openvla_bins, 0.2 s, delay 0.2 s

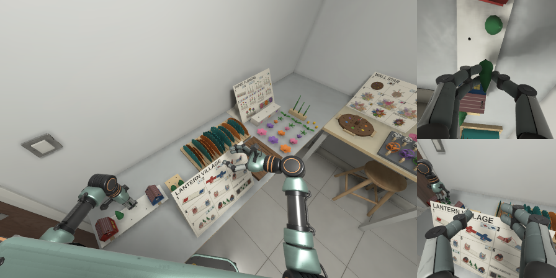R 88 71 662, -80 -10 59, 50 -67 56, 50, tips 0 -34 146, 12 33 146, -12 33 147. L -384 306 791, 5 59 80, -74 -51 43, 14, tips 0 16 145, 12 -16 146, -12 -14 146. Base. Camera 895, 0 -64 -77

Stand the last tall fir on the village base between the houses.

128 128 128 128 128 128 100 128 128 128 128 128 128 128 128 128 128 130 131 128 128 128 0 128 128 128 128 128 128 128 128 128 128 128 128
